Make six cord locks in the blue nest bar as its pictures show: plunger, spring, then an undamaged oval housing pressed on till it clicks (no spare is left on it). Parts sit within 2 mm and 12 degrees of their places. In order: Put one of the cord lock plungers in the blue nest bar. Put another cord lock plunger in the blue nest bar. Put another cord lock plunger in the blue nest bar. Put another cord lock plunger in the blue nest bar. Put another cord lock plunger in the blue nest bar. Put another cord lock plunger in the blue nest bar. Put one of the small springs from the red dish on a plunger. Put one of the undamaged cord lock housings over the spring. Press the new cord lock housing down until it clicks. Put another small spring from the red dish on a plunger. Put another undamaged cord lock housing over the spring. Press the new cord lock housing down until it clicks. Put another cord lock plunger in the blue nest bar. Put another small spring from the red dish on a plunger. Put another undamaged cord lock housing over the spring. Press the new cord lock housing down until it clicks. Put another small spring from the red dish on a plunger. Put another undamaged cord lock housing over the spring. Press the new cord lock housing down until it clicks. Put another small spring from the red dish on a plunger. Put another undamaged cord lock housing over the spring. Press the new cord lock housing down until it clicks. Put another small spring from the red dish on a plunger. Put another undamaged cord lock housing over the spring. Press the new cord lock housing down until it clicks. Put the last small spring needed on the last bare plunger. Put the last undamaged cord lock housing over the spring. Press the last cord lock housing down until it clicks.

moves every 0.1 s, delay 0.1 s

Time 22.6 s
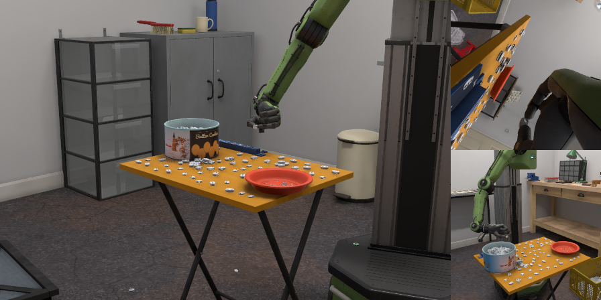C513 R523587685434509426575497433005t518533607i519559608m506545563r490543556e571518732

R500514499e500514500
R500522500e500521500
R500525500e501524499
R500523500e500523499
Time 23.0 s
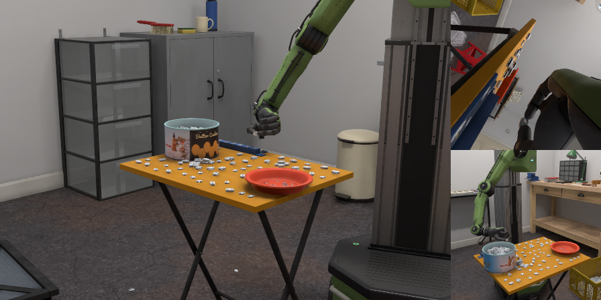C513 R523594685434509426575497433005t518533607i519559608m506545563r490543556e571523732

R500518500500500501500e500518500
R500510500e500510500
hold
hold
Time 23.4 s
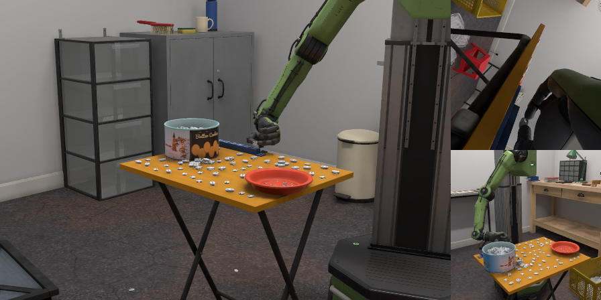C513 R523600685434509426575497433005t518533607i519559608m506545563r490543556e571531732

R500501499503500498500
R499502498504500496500
R499501498503500497500
hold
